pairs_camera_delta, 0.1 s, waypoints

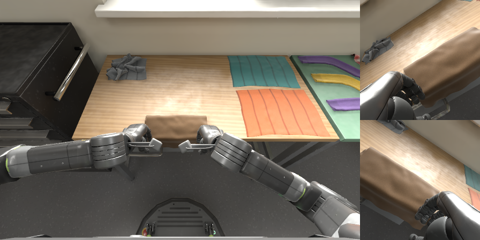R 74 94 578, -14 56 82, 0 -83 56, 27, tips 15 26 125, 21 68 126, 5 68 125, -12 68 122, -27 70 109. L -119 89 581, 14 56 82, 0 83 -56, 26, tips 15 -26 124, 21 -68 125, 4 -67 125, -13 -68 122, -27 -69 109. Base. Head 0 52. Camera 1336, 0 -56 -83

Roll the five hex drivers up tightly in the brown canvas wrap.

R: position x=-1 y=+1 z=+0 rotation rx=+0.3 ry=-0.4 rz=+0.3 grip=-1 thumb thumb_x=+0 thumb_y=+0 thumb_z=+0 index index_x=+0 index_y=+0 index_z=+0 middle middle_x=+0 middle_y=+1 middle_z=+0 ring ring_x=+0 ring_y=+0 ring_z=+0 little little_x=+0 little_y=+0 little_z=+0 | L: position x=+0 y=+0 z=-1 rotation rx=+0.5 ry=-0.1 rz=+0.0 grip=+1 thumb thumb_x=+0 thumb_y=+1 thumb_z=+0 index index_x=+0 index_y=+0 index_z=+0 middle middle_x=+0 middle_y=+0 middle_z=+0 ring ring_x=+0 ring_y=+0 ring_z=+0 little little_x=+0 little_y=+0 little_z=+0 | head pan=-0.1 tilt=+0.0
